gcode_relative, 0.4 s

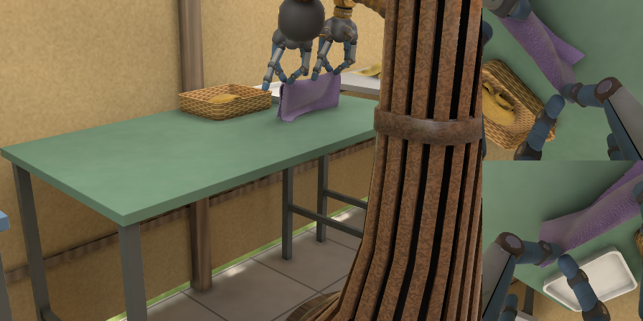R 497 -355 135, 19 0 -98, 96 19 19, 1, tips 0 -17 174, 115 0 177, 0 4 173, -116 0 177. L 497 -133 137, 19 0 -98, -96 -19 -19, 1, tips 0 12 176, 115 0 177, 1 -9 176, -116 0 177. Base. Camera -675 1119 459, 70 -63 -33, -67 -74 -2

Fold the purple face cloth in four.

T1 G91 G1 X-71.3 Y0.2 Z-46.7 A-0.1 B2.9 C0.0 S0.0
T2 G91 G1 X-72.3 Y0.3 Z-47.0 A-0.2 B3.2 C0.0 S0.0
